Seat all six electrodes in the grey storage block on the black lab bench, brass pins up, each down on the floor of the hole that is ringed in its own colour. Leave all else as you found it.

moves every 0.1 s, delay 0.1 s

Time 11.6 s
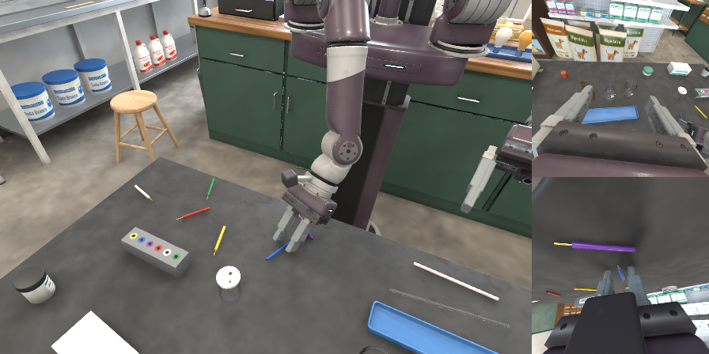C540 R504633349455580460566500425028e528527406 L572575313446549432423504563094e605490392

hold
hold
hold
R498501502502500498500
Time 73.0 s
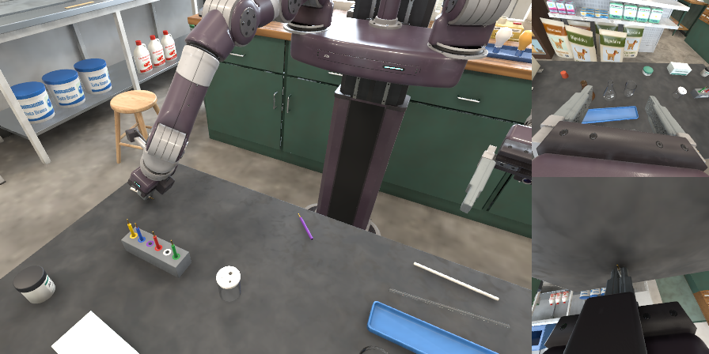C540 R419633388453584527450500413005e477541415 L572575313446549432423504563094e605490392

R501494501
R501487501
R501479500498502500500
R502477499496506499500
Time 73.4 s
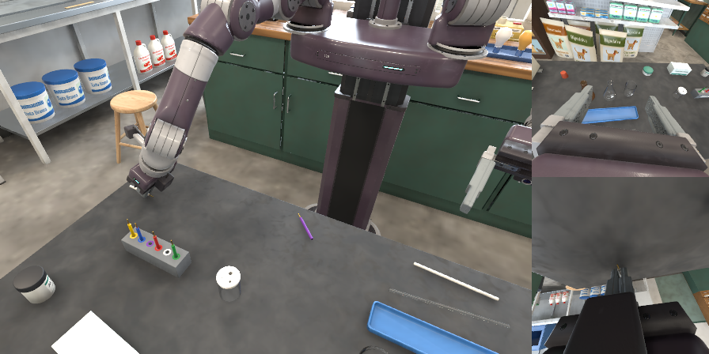C540 R419630388453584527450500413005e477538415 L571575313446549432423504563094e605490392

R504477496493511499500
R505480494491515499500
R506482492489516499500
R507482491488516499500
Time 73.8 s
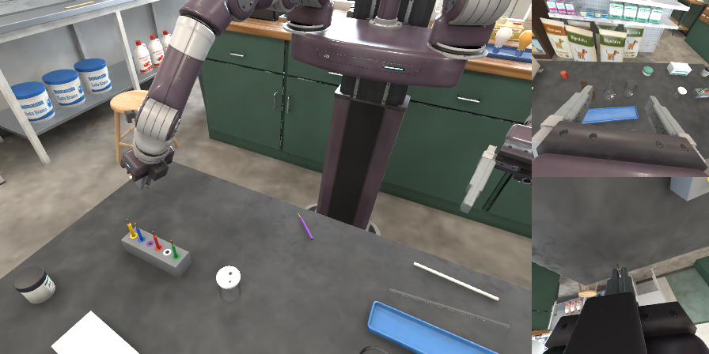C540 R420622386458587525436491423005e476529415 L572575313446549432423504563094e605490392

R509483490487516499500
R511484488487515499500
R512485486487515499500
R512486484486514500500
